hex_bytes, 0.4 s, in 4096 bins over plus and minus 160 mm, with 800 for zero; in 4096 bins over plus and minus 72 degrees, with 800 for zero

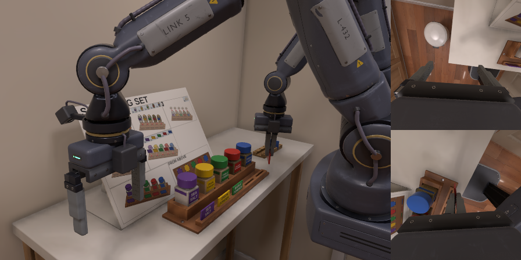R 249 341 897, 0 100 1, 99 0 -15, 3. L -127 269 429, 0 100 0, 54 0 84, 110. Base. Camera 427, 1 29 96, 100 -3 0

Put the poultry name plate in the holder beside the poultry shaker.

4495DE82C7F5804A7BFFF8007FB803800800800000800800800
